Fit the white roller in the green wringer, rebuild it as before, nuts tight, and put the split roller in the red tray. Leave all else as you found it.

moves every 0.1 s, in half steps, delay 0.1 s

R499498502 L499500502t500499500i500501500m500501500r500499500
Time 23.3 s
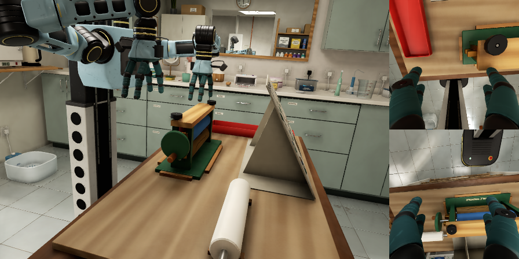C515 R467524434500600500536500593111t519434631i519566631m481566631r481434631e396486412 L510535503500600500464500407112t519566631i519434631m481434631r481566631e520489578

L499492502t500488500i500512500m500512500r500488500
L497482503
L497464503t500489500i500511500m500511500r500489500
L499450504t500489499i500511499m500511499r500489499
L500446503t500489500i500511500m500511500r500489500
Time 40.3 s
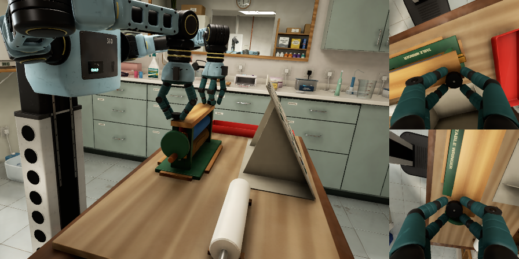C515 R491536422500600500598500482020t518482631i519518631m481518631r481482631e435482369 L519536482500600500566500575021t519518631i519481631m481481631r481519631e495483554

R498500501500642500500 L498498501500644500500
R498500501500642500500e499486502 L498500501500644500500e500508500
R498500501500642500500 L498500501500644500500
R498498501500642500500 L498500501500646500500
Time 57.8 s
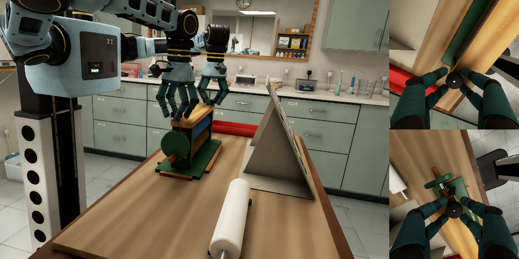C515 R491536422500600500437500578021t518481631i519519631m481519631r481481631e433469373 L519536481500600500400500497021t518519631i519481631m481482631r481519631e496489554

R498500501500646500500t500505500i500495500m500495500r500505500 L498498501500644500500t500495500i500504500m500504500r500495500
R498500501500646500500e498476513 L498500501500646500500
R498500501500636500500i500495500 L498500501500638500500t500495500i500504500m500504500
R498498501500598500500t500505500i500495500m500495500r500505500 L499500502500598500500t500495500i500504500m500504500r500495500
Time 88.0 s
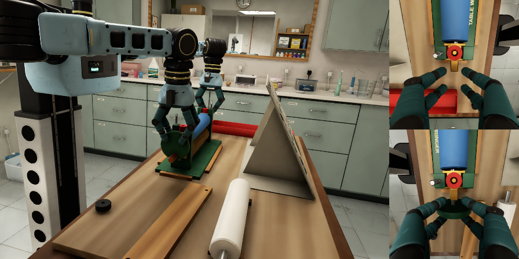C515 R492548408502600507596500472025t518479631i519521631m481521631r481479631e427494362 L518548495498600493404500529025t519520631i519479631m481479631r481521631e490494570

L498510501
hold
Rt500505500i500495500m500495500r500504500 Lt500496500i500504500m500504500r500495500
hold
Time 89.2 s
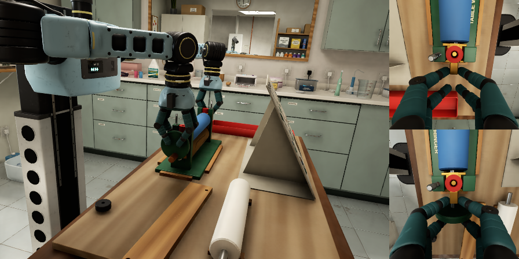C515 R492549408502600507596500472013t518485631i519514631m481513632r481485632e427494362 L518549495498600493404500529013t519514631i519485631m481488631r481510631e490495570

Rm500493499r500507499 Lm500504500r500495500
Rm500493499r500507499 Lm500504500
Ri500499500r500507499 Lt500499500i500501500m500501500r500499500
Rt500507498i500490497m500490496r500510496 Lt500488495i500518493m500516492r500484491
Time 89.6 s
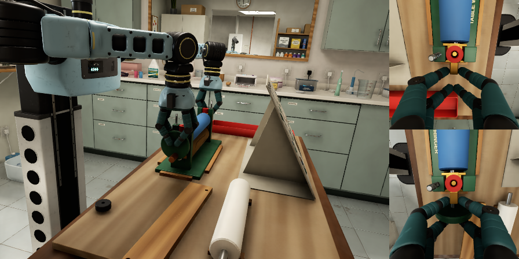C515 R492549408502600507596500472013t518485631i519515631m481508632r481490632e427494362 L518549495498600493404500529014t519514631i519484631m481492631r481506631e490495570

Rt500518492i500473487m500475485r500525485 Lt500495500i500504500m500504500r500498500
Rt500527485i500462474m500464471r500536472 Lt500497499i500504499m500505498r500495498
Rt500528483i500460470m500462468r500538469 Lt500487494i500520490m500520489r500479488
Rt500528483m500463469r500537469 Lt500477486i500535477m500534474r500465473
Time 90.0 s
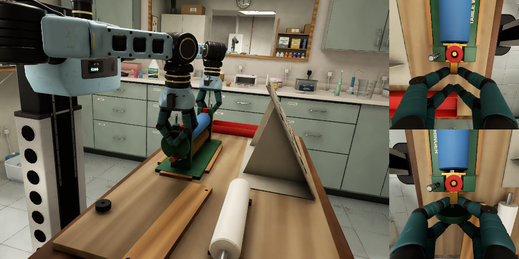C515 R492549409502600507596500472007t518488630i519512631m481504630r481495630e427494362 L518549495498600493404500529010t519512631i519486631m481493631r481505631e490495570

Lt500473483i500540471m500538468r500461467
hold
hold
R498498501508500493500 L499500502489498499500
R496498501517500488500 L499498504479498498500
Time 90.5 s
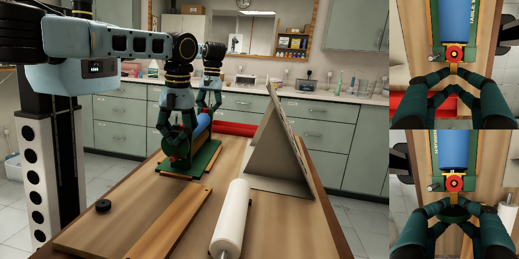C515 R492549409502600507596500472007t518489630i519512631m481504630r481495630e427494362 L518549495498600493404500529007t518510630i519487630m481494630r481504630e490495570

R496488501517502488500 L499488504479498500500
R496476501t501524486i500463474m500466473r500534474 L499476502
R498462501t501524487i500464475m500467474r500533475 L499462502494500500500
R499452502t500521489i500467479m500470478r500530479 L499452502
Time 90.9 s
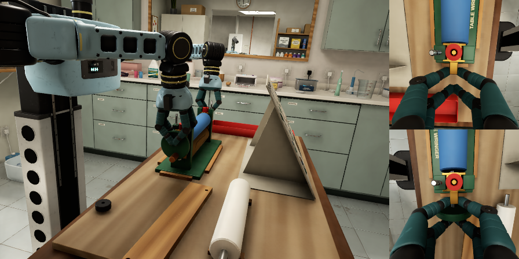C515 R492548409507599515596497471007t518489630i519512631m481504630r481495630e423495360 L518548495498599484404503528007t518510630i519487630m481494630r481504630e488496574

R499444502t500522488i500466477m500469477r500531477 L498446501
R499440502t500525486i500463474m500466473r500534474 L497444503
R496432501t500527484i500460470m500463469r500537470 L490448516500496500500
R488428495t500522488i500466477m500469476r500532477 L481458533500490500500
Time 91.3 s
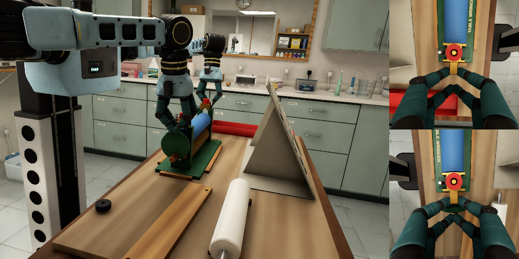C515 R492540409508599515596497471007t518489630i519512631m481504630r481495630e423492360 L518540495499599483404503528007t518510630i519487630m481494630r481504630e487493575

R458444479500510500500t500517492i500473484m500476484r500524484 L468478558500482500500
R423472461500522500500t500515493i500475486m500478486r500522486 L454496581500476500500
R396498446500532500500t501518491i500471483m500474483r500526483 L444510597500470500500
R385514439498536501500t501521489i500467479m500470479r500530479 L439518602502468499500
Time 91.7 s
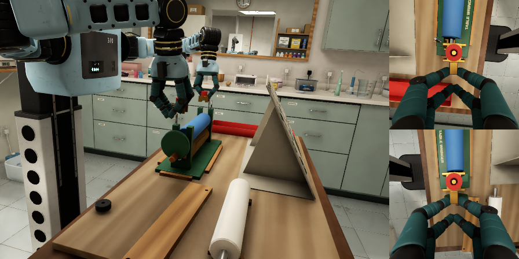C515 R487531406508599515594497467007t518488630i519512631m481504630r481494630e418490359 L514535503500598483402504520007t518510630i519487630m481494630r481504630e482492582

R383524438498538501500t500523487i500464475m500467475r500533475 L441526602502466501500
R390536440498538501500t500526485i500461471m500465471r500536471 L444536599502466501500
R410562450499530502500t500527484i500460469m500463469r500537469 L456558580502474501500
R433590464499520502500 L466582561502484501500
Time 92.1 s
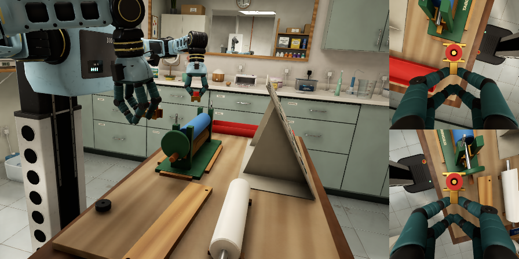C515 R469534396512599512585496448007t518489630i519512631m481504630r481495630e395493355 L505539520504599484400504501007t518510630i519487630m481494630r481504630e465494596

R460612479 L481602535
R483624491 L493612517
R493626496 L497610505t500475485i500539470
R496620499 L496600501
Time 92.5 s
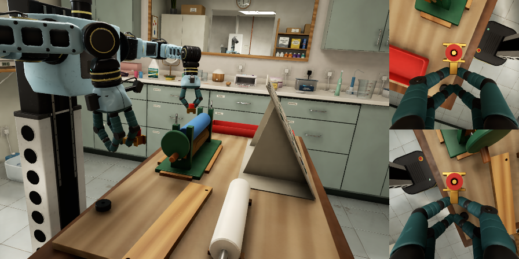C515 R460551391512599510580496441007t519489630i519512631m481504630r481495630e383496356 L501555528504599485400503494007t518510630i519487630m481494630r481504630e457496600

R496600501 L496580501
R494576502 L496560501
R496554501 L496542501
R498538501500500500500 L498530501
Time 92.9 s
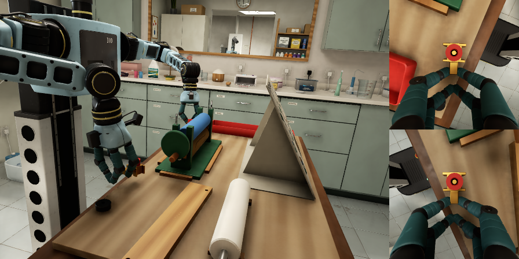C515 R460569391512599510580497441007t519489630i519512631m481504630r481495630e385498356 L501570528504599485400503494007t518510630i519487630m481494630r481504630e458498599

R500520500497500505500 L500518500505500503500
R500508500495500510500t500521489i500467479m500470478r500530479 L500506500509500508500t500481490i500532480m500530479r500469478
R501500502495500512500t500507497i500488495m500489494r500511494 L499502498511500507500t500493497i500512495m500512494r500489494
R501498502496500507500t500499500i500501500m500501500r500499500 L500500500507500504500t500501500i500499500m500499500r500501500
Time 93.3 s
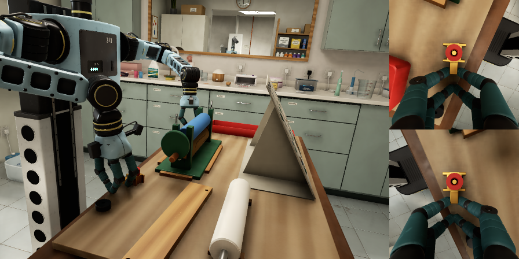C515 R460574391509599509581498441007t519489630i519512631m481504630r481495630e388499355 L501574528503599487400502494007t518510630i519487630m481494630r481503630e461499598

R499498502497500503500t500497500i500503500m500503500r500497500 L498500501504500501500t500503500i500497500m500497500r500503500
R498498501t500495500i500505500m500505500r500496500 Lt500504500i500495500m500495500r500505500
Rt500490500i500509499m500514500r500488500 Lt500510500i500490500m500488500r500515500
Rt500492501i500509500 Lt500509501i500490500m500488500
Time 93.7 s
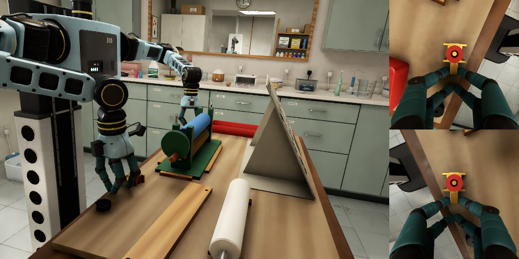C515 R460574391506600507581500441014t519485630i519515631m481507630r481491630e390500355 L501574528501600491400501494014t518514630i519484631m481491630r481507631e463500597

Rt500496501i500504500m500511501r500490501 Lt500505501i500495501m500488501
Li500501500m500491500r500506500
R498490501t500501500 L500496500m500493500
R498472501 L500492500
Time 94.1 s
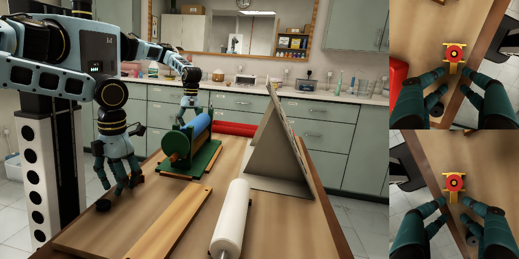C515 R460574391506600507581499441027t519478631i519522631m481520631r481480631e390500355 L501574528501600491400500494028t518521631i519477631m481479631r481520631e463500597

R501444502t500489500i500511500m500513500r500487500 L498484501m500500501
R504414505t500479500i500521500m500522500r500478500 L498478501m500503500
R515392514501496502500t500481500 L498470501
R532382528499490502500e547476496 L498462501e498498501
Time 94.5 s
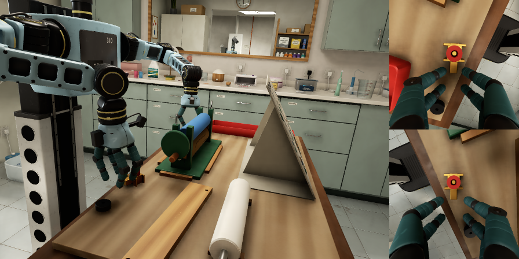C515 R461566391506600507580499441043t519470632i519529631m481529632r481471632e389498355 L501572528501600491400500494026t518521631i519479631m481476631r481521631e462499597

R550382539497486503500e545480497 L500456500m500501500e498490501
R560384546497484503500e597466502 L504450499e498494501
R565390555497484503500i500501500e571476501 L509446495500502500500e507488496
R570398566497484503500e622456521 L516446491500506500500
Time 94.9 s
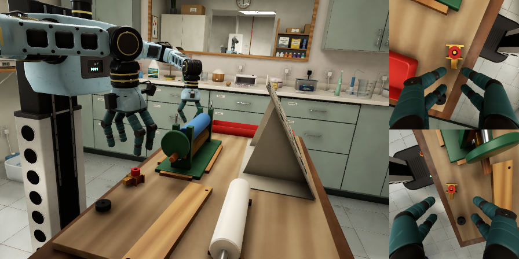C515 R467547396505600506584499446067t519458631i519542631m481541631r481458631e398495355 L501565528501600491400501494026t518521631i519479631m481478631r481521631e462498598

R573414582495482504500e629458532 L525448486500512500500
R577432596495482504500 L532454482501516502500
R576456606497482503500 L537460478502518501500
R574476613496482501500 L540462475502520499500
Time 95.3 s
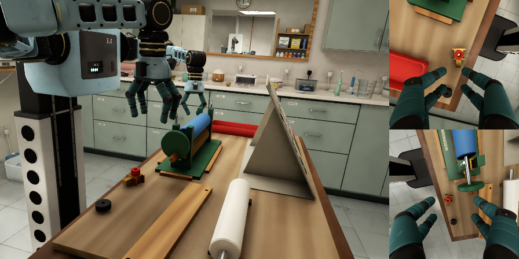C515 R480532408502600504589500455067t519458631i519542631m481542631r481458631e419488359 L505557526500600491400500499026t518521631i519479631m481478631r481521631e465497596

R572492618498484501500 L540464475502520499500
R570498621498484499500 L542464474500520500500
R568508621498484499500 L542464474500520500500
R567522617498482499500e591494600 L542464474500520500500
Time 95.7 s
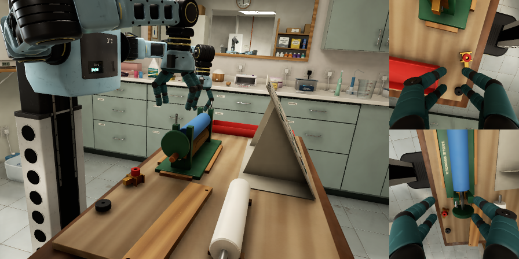C515 R492529427500600502593501463067t519458631i519542631m481542631r481458631e439485372 L512551522499600492401500511026t518521631i519479631m481478631r481521631e472495591

R555548598498486499500 L539468476500518500500
R537580566 L535470477502516499500
R519596536499496498500 L529474479501514498500
R506592513 L525476480501512498500
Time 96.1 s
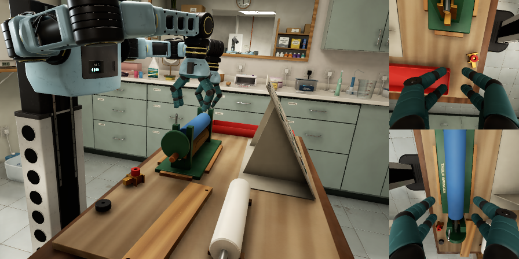C515 R502535444499600500596501471067t519458631i519542631m481542631r481458631e453485386 L519545518497600493402499521026t518521631i519479631m481478631r481521631e478494586

R501576502 L520480483499510498500
R498560499 L515486489
R498544499 L509490495500504500500
R498526499
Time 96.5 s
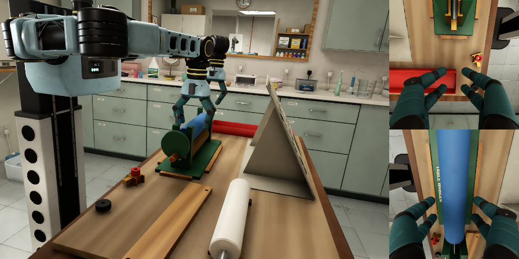C515 R503549446499600500596501472067t519458631i519542631m481542631r481458631e454492388 L523542515498600493404500527026t518521631i519479631m481478631r481521631e481493582

hold
hold
Rt500512500i500488500m500488500r500511500
hold
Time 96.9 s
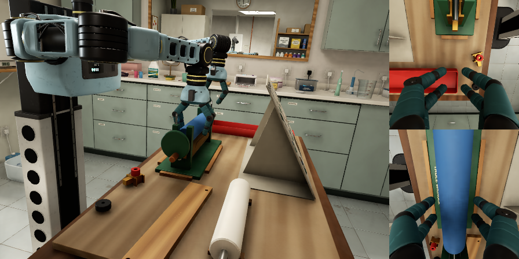C515 R503553446500600500596500472067t519458631i519542631m481542631r481458631e454493387 L524541515497600493404499528026t518521631i519479631m481478631r481521631e482493582

Rt500512500i500488500m500488500r500511500
Rt500512500i500488500m500488500r500512500
Rt500500499i500488500r500512500
Rt500505498i500492498m500492498r500508498
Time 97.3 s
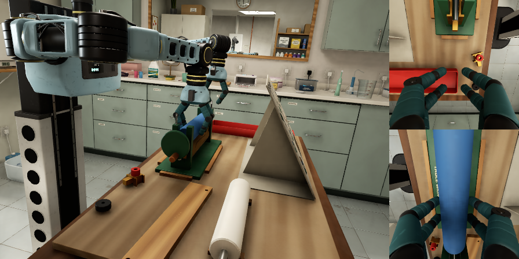C515 R503553446500600500596500472045t519469632i519531631m481531632r481469632e454493387 L524541515497600493404499528026t518521631i519479631m481478631r481521631e482493582

Rt500518494i500474491m500474491r500525491
Rt500530489i500460481m500459481r500541481
Rt500532487i500455476m500455476r500546476
Ri500456477r500545477
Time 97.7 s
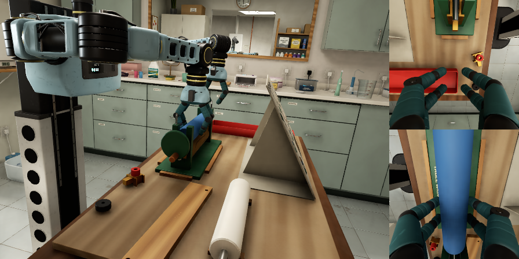C515 R503553446500600500596500472042t519471630i519529631m481529631r481471631e454493387 L524541515497600493404499528026t518521631i519479631m481478631r481521631e482493582

Rt500531488
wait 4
R498496499 L497500497
hold
hold
hold
R498476499
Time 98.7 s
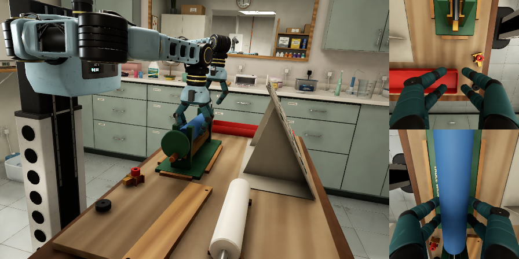C515 R503553446500600500596500472042t519471630i519529631m481529631r481471631e454493387 L524542515497600493404499528026t518521631i519479631m481478631r481521631e482493581

R498454499
R498426499
R496404499
R496394499
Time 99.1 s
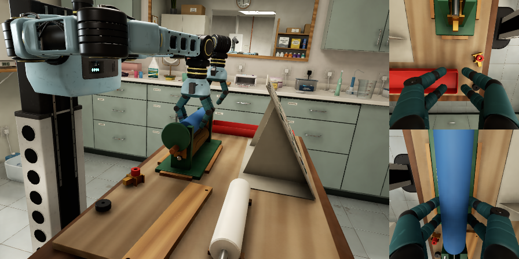C515 R504546446500600500596500472042t519471630i519529631m481529631r481471631e454491387 L524542515497600493404499528026t518521631i519479631m481478631r481521631e482493581

R494394495
R489404472
R479420444500502500500
R466446410500504500500
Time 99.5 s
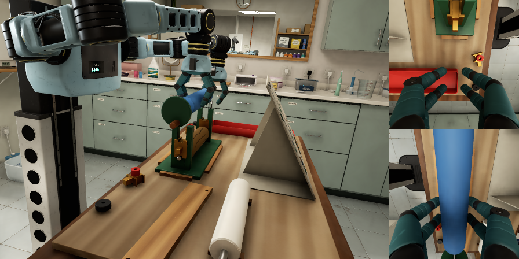C515 R503529444500600500596500472042t519471630i519529631m481529631r481471631e453484387 L524542515497600493404499528026t518521631i519479631m481478631r481521631e482493582

R457472386
R453488372500504500500e422506415
R451496367500504500500e415508419
R449498367500506500500e408508426
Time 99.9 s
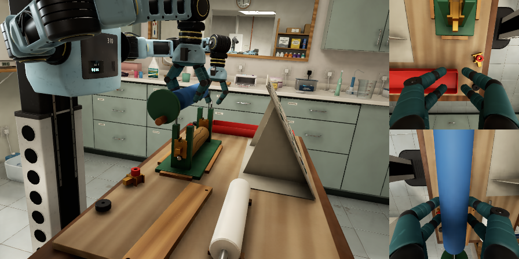C515 R497525426500600500595500470042t519471630i519529631m481529631r481471631e443483375 L524542515497600493404499528026t518521631i519479631m481478631r481521631e482493582

R449498367
R449498367499506502500
R451498367
R451498367498506501500
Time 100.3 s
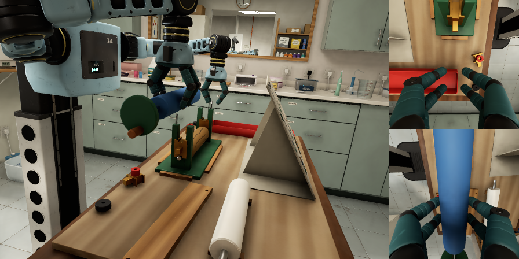C515 R489525404500600501594500467042t519471630i519529631m481529631r481471631e427485363 L524542515497600493404499528026t518521631i519479631m481478631r481521631e482493582

R449498367
R449498367500506500500t500530489i500455476
R449500367
R452508370498506501500
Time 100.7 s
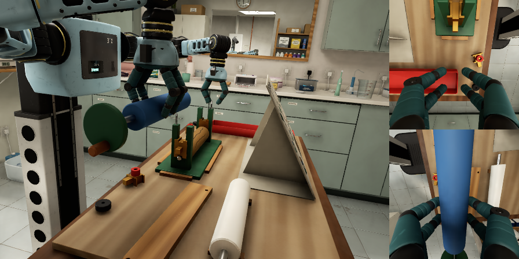C515 R481525381500600501593500465042t519471630i519529631m481529631r481471631e412488357 L524542514497600493404499528026t518521631i519479631m481478631r481521631e482493582

R454524378
R463558407498504501500
R476592441
R485620471
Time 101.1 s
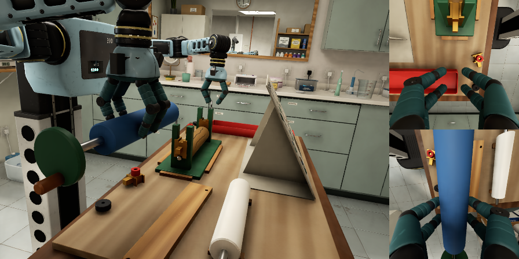C515 R474534362500600501593500462042t519471630i519529631m481529631r481471631e399493355 L524541514498600493404499528026t518521631i519479631m481478631r481521631e482493581

R493632490
R496634499e495520497
R497628503e506516498
R495608504
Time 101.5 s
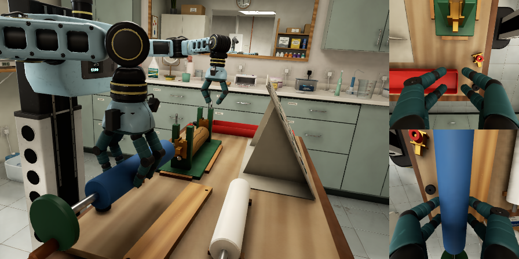C515 R474553360500600500593501462042t519471630i519529631m481529631r481471631e397496355 L524541514498600493404499528026t518521631i519479631m481478631r481521631e482493581

R495584504
R497560503
R497544503t500523494i500464485m500464485r500535486
R497526503t500508498i500487497m500487497r500513497
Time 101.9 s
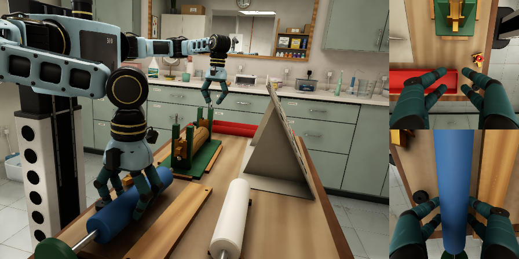C515 R473568360500600500593500462042t519471630i519529631m481529631r481471631e398498355 L524542514498600494404499528026t518521631i519479631m481478631r481521631e482493581

Rt500499500i500501500m500501500r500499500
Rt500497500i500503500m500503500r500497500
Rt500495500i500505500m500505500r500495500
Rt500489500i500511499m500512499r500489499
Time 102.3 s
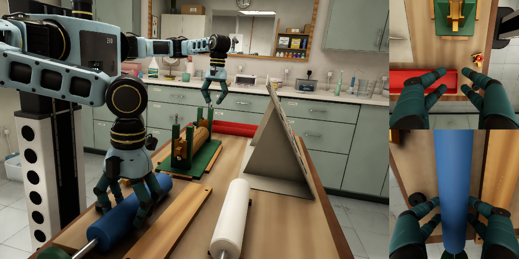C515 R473571360500600500593500462047t519468630i519532631m481532631r481468631e398499355 L524541514498600493404499528026t518521631i519479631m481478631r481521631e482493581

Ri500510500r500490500
R500500500t500494501i500507500m500507500r500493500
Rm500502500 L498498501
hold
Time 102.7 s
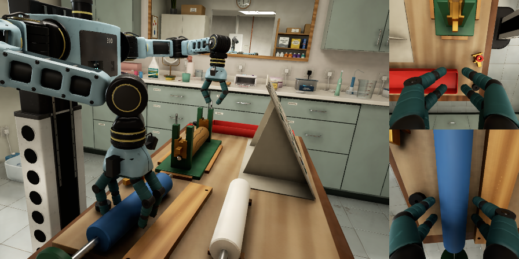C515 R473571360500600500593500462066t519459631i519541631m481542631r481459631e398499355 L524542515497600493404499528026t518521631i519479631m481478631r481521631e482493581

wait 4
R499500502
hold
hold
R497484503 L497500497
R499464502 L496502493
R500436508 L493504485
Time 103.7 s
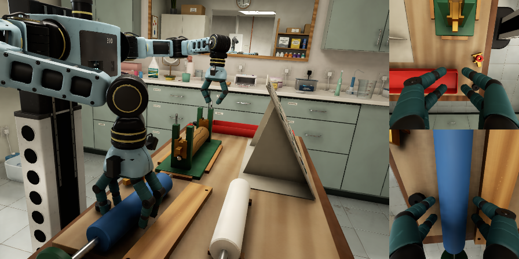C515 R473570360500600500593500462066t519459631i519541631m481542631r481459631e399499355 L524541514498600493404499528026t518521631i519479631m481478631r481521631e482493581

R506418521 L492506481
R517420549502498499500 L490508474
R528432579502494499500t500505500i500494500m500494500r500506500 L489510470
R537448600504494499500t500512500i500488500m500488500r500512500 L486510462
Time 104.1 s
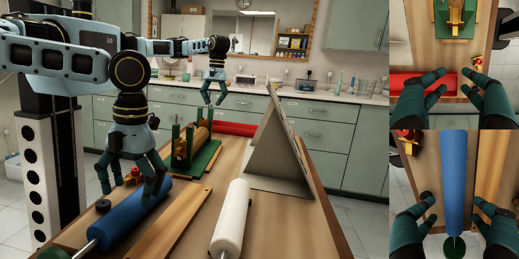C515 R475559363500600500593500462066t519459631i519541631m481542631r481459631e398497355 L523542511498600494404499528026t518521631i519479631m481478631r481521631e484493580

R542458611504492499500m500488500r500512500 L485512459499502498500
R543464614506494498500t500512500i500488500m500488500r500512500e571488514 L484512455
R542466617506494498500t500511500i500488500m500488500r500512500e576482516 L482514455
R542466617506494498500t500508498i500488498m500489498r500512498e582486521 L483512457
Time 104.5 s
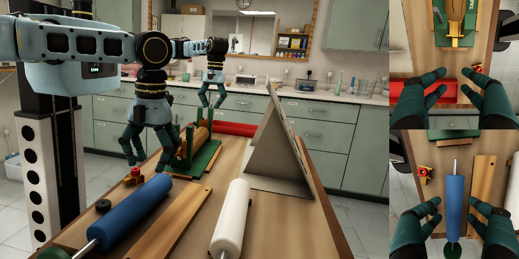C515 R481551381501600502594500466044t519471631i519530631m481530631r481470631e408495356 L521545505498600494404500529026t518521631i519479631m481478631r481521631e486494576

R542468617506492498500t500505500i500496500m500496500r500504500e583488527 L484512463
R540472611506492498500t500507498i500490497m500490497r500510497e580490530 L488508468
R537480602506494498500t500515495i500478492m500479492r500521492e572492530 L490508474
R527500573504496499500t500504499i500493499m500494499r500507499 L491504478
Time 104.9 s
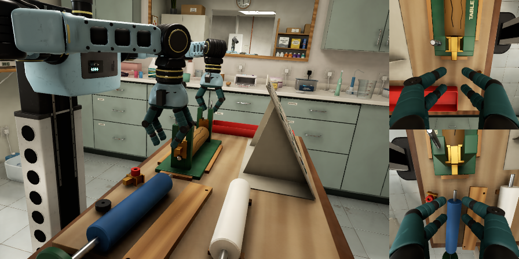C515 R489546400501600505595500470025t519479631i519521631m481521630r481479630e421493360 L519547498498600494404500529026t518521631i519479631m481478631r481521631e489494572

R514518546t500495502i500506502m500505502r500494502 L493504483
R505522522
hold
Rr500496501
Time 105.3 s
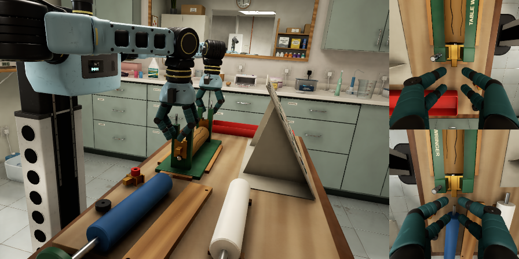C515 R493547410501600506596501471019t519481631i519517630m481517630r481483630e428493363 L518548495498600494404500529026t518521631i519479631m481478631r481521631e491494569

hold
hold
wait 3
L499498502
hold
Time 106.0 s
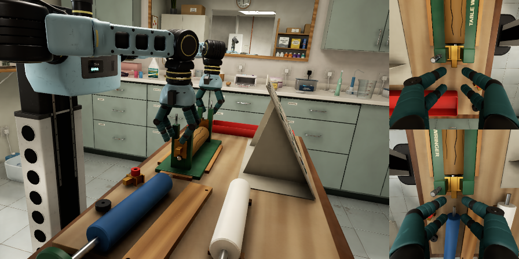C515 R493548410502600507596500471026t519479631i519521631m481520631r481479631e428493363 L518548495498600493404500529026t518521631i519479631m481478631r481521631e491494569

hold
hold
R498512499 L498512501
R498524499 L498526499
R498540499 L498542499
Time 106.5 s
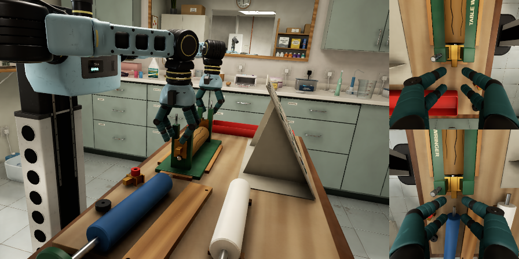C515 R493548410502600507596500471026t519479631i519521631m481520631r481479631e428494363 L518548495498600493404500529026t518521631i519479631m481478631r481521631e490494570

R498548499501498498500 L498550499
R499548498 L498548499
R498540499 L498540499
R498524499 L498526501
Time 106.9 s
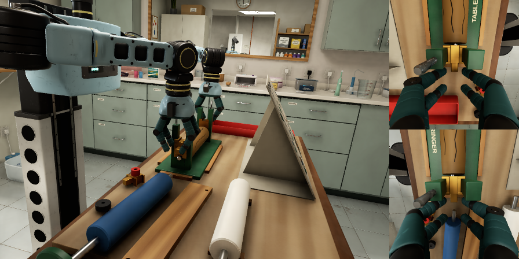C515 R493557410502600507596500472026t519479631i519521631m481520631r481479631e428497363 L518557494498600494404500529026t518521631i519479631m481478631r481521631e491498569

hold
hold
R498500501t500506500i500495500m500496500r500504500 Lt500495500i500504500m500504500r500495500
hold
